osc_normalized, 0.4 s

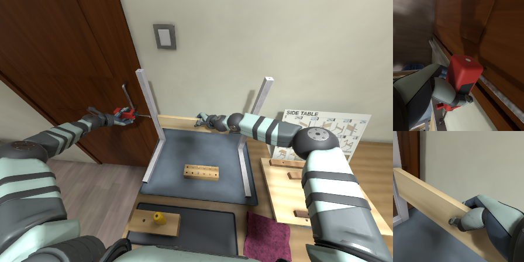R 638 61 193, 8 57 -82, 98 10 16, 9, tips 14 30 104, 19 53 107, 3 51 108, -10 49 103. L 679 449 211, 88 -46 10, -10 3 99, 34, tips 12 -12 106, 22 -56 107, 3 -61 106, -11 -61 102. Base. Head 6 48. Camera 136 10 700, 66 6 -74, 10 -100 0

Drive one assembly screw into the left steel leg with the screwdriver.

[0.000, 0.000, 0.000, 0.000, 0.000, 0.000, 1.00, 0.000, 0.000, 0.000, 0.000, 0.000, 0.000, 0.000, 0.000, 0.000, 0.000, 0.000, 0.000, -0.004, -0.006, -0.004, 0.000, 0.000, 0.000, 0.53, 0.000, 0.000, 0.000, 0.000, 0.000, 0.000, 0.000, 0.000, 0.000, 0.000, 0.000, 0.000, 0.000, 0.000, 0.000, 0.000, 0.000]
